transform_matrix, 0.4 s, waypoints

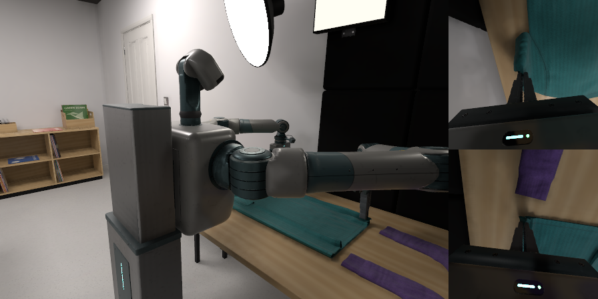R 665 -303 34, 9 0 -100, -100 0 -9, 4. L 760 193 72, 0 0 -100, -100 -1 0, 5. Base. Camera -361 -643 512, 63 74 -22, 76 -65 0
right matrix: 0.001 -0.996 0.088 0.665 -1.000 -0.001 0.000 -0.303 0.001 -0.088 -0.996 0.034; gripper: 0.004
left matrix: 0.006 -1.000 -0.004 0.760 -1.000 -0.006 0.004 0.193 -0.004 0.004 -1.000 0.072; gripper: 0.005
base: 0.000 0.000 0.000

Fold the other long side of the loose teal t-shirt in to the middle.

right matrix: 0.001 -0.986 0.165 0.651 -1.000 -0.001 0.001 -0.304 -0.001 -0.165 -0.986 0.049; gripper: 0.000
left matrix: 0.011 -1.000 -0.001 0.718 -1.000 -0.011 -0.005 0.189 0.005 0.001 -1.000 0.122; gripper: 0.006
